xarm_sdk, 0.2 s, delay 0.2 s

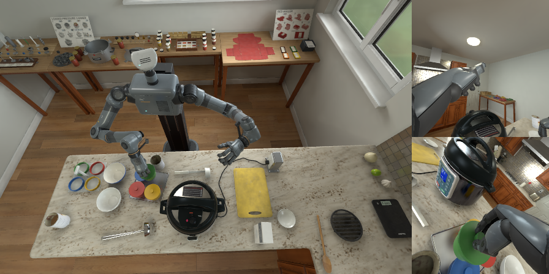R 511 -21 201, -2 -2 -100, 90 44 -2, 16, tips 16 28 123, 25 58 124, 6 63 125, -13 56 121. L 507 402 440, 31 -86 -41, -75 5 -66, 0, tips 67 -95 80, 27 -81 105, 6 -85 111, -16 -79 106. Base. Camera 899 372 1272, -51 -4 -86, -4 100 -1
right.set_servo_cartesian([510.7, -20.6, 201.1, -178.6, 0.4, 116.4])
right.set_gripper_position(138)
right.move_thumb(16.1, 28.5, 123.2)
right.move_index(24.5, 58.1, 124.2)
right.move_middle(5.6, 63.1, 124.7)
right.move_ring(-13.4, 56.2, 121.1)
left.set_servo_cartesian([506.9, 401.7, 440.5, -121.8, -38.8, -138.8])
left.set_gripper_position(0)
left.move_thumb(67.2, -94.9, 79.7)
left.move_index(27.2, -80.9, 105.1)
left.move_middle(5.6, -84.8, 111.0)
left.move_ring(-15.8, -79.0, 105.7)
base.move(0.0, 0.0, 0.0)

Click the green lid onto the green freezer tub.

right.set_servo_cartesian([525.2, -116.3, 232.5, -178.8, 0.2, 109.1])
right.set_gripper_position(6)
right.move_thumb(18.3, 46.3, 118.2)
right.move_index(23.5, 49.2, 121.2)
right.move_middle(5.6, 56.6, 122.5)
right.move_ring(-13.5, 56.2, 121.2)
left.set_servo_cartesian([505.7, 400.2, 441.1, -121.9, -38.7, -138.7])
left.move_index(27.2, -80.5, 104.3)
left.move_middle(5.6, -84.7, 110.3)
left.move_ring(-15.7, -78.4, 105.9)
